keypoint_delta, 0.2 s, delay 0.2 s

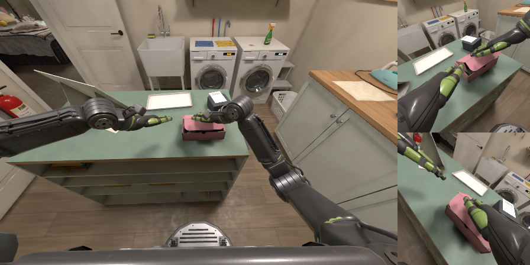R 28 448 389, -21 97 -13, -43 3 90, 30, tips 56 104 74, 27 143 97, 4 153 101, -17 145 97, -40 123 85. L -144 410 327, 38 91 -18, -20 -11 -97, 30, tips 55 -104 74, 27 -144 97, 5 -154 102, -18 -145 97, -40 -123 85. Base. Head -1 49. Camera 1412, 0 75 66, 100 0 0

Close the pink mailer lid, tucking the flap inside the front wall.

R500500500498500502502500494t500500500i500498502m500500500r500500500l500500500 L526500483434518506442519514t499500500i501500500m500500500r500500501l500500500 B500500500
